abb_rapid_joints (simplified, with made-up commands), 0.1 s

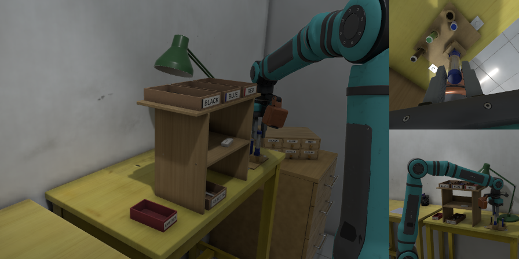R joints 0 6 104 0 71 167, 700 1 111, 0 0 -100, 23 -97 0, 26. Camera -338 393 451, 95 -14 -29, -14 -99 4
MoveAbsJ [0.0,5.8,103.6,0.1,70.5,166.7], v10, fine, tool0;
g_MoveTo 25.6;

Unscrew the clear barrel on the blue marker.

MoveAbsJ [-0.1,5.8,103.6,0.1,70.6,155.2], v10, fine, tool0;
g_MoveTo 13.6;
